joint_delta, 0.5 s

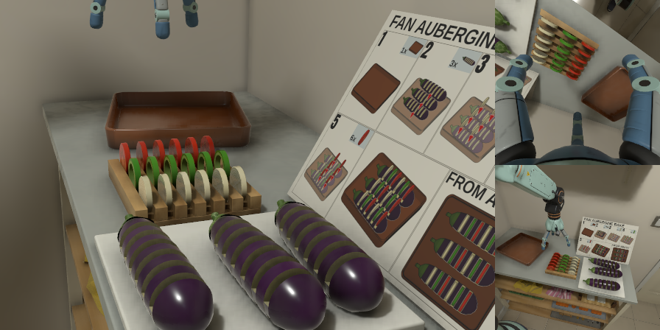R joints 11 12 102 1 59 -99, 443 -82 243, 0 -1 -100, 3 100 -1, 142, tips 0 -80 147, 69 40 147, -69 40 147. Torso joints 289. Base. Camera 246 -970 346, 34 88 -33, 93 -36 2

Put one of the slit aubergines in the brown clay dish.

R613551471463488678462t500515500i481488500m519488500 B500500500
